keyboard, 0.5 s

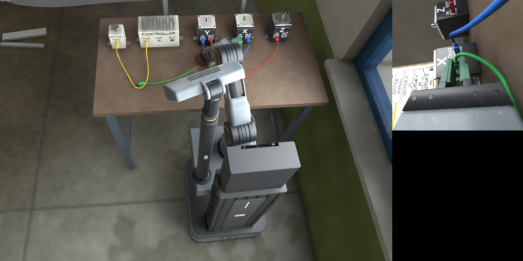R 248 1262 1145, 83 1 56, 0 100 -2, 12. Base. Camera 2163, 2 89 45, 100 -3 0

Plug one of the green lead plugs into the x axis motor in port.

> w6 x12
